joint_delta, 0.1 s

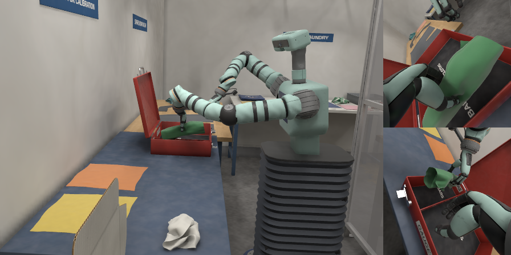R joints 123 73 -110 130 -118 54 -131, 434 -137 176, -8 -4 -100, 89 44 -9, 23, tips 12 21 104, 18 57 105, 3 58 105. L joints 82 19 -41 52 116 -98 -21, 585 -16 127, 0 5 -100, 3 100 5, 19, tips 14 -23 105, 17 -54 105, 4 -54 105. Torso joints 249. Base. Camera 458 1657 528, 5 -97 -23, -100 -6 4

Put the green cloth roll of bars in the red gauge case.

R500500500502498500502500t500500500i500500500m500500500 L507492503489507491483485t503461480i499524489m500512494 B500500500
